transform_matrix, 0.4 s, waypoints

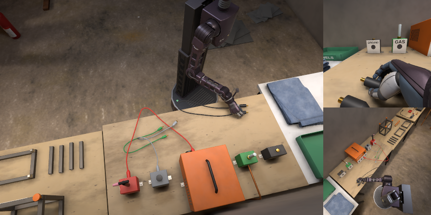R 517 -163 866, 54 48 -69, 75 -64 15, 22, tips 12 22 105, 20 57 105, 5 57 105, -8 33 55, -18 33 50. Base. Camera 593 -932 2123, -35 27 -90, 66 75 -3
matrix: 0.371 0.753 0.544 0.517 0.599 -0.642 0.479 -0.163 0.710 0.148 -0.689 0.866; gripper: 0.022; thumb: 0.012 0.022 0.105; index: 0.020 0.057 0.105; middle: 0.005 0.057 0.105; ring: -0.008 0.033 0.055; little: -0.018 0.033 0.050
base: 0.000 0.000 0.000

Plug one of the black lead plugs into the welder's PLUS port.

matrix: 0.372 0.752 0.544 0.517 0.598 -0.642 0.479 -0.164 0.710 0.147 -0.689 0.863; gripper: 0.019; thumb: 0.013 0.022 0.105; index: 0.020 0.058 0.105; middle: 0.005 0.051 0.105; little: -0.018 0.032 0.050
